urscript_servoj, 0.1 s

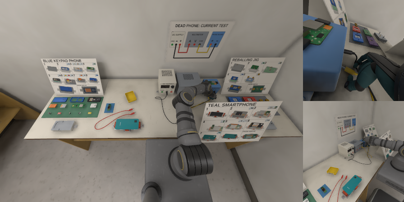R joints -5 89 -66 62 49 38 87, 560 -344 6, 40 -9 -91, -42 -90 -10, 15, tips 14 20 90, 14 58 92, 5 36 62. Torso joints 574. Base. Camera 12 158 735, 57 0 -82, 0 -100 0
servoj([-0.0940, 1.5590, -1.1548, 1.0905, 0.8563, 0.6717, 1.5227])
rq_move(208)
set_thumb([0.014, 0.020, 0.090])
set_index([0.014, 0.058, 0.092])
set_middle([0.005, 0.036, 0.062])
set_torso([0.574])
set_base([0.000, 0.000, 0.0000])

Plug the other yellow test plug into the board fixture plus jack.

servoj([-0.1752, 1.5475, -1.0903, 1.2853, 0.9361, 0.3504, 1.4576])
rq_move(207)
set_base([0.000, 0.000, 0.0002])
